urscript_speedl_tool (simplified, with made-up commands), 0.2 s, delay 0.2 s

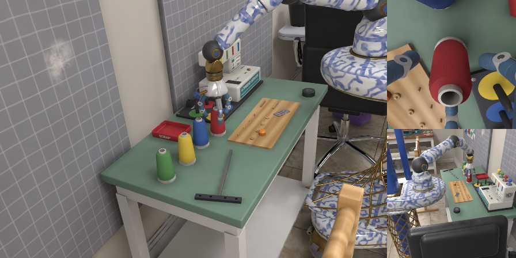R 27 651 1230, -1 100 0, -16 0 99, 77, tips 0 -50 147, 38 23 146, -39 23 146. Base. Camera 1470, -5 50 87, 100 10 0

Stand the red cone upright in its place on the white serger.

speedl(in_tool([0.000, 0.000, 0.000, 0.00, 0.00, 0.00]), a=5)
rq_move(142)
set_thumb([0.000, 0.016, 0.000])
set_index([-0.011, -0.004, 0.000])
set_middle([0.012, -0.004, 0.000])
set_base([0.000, 0.000, 0.00])
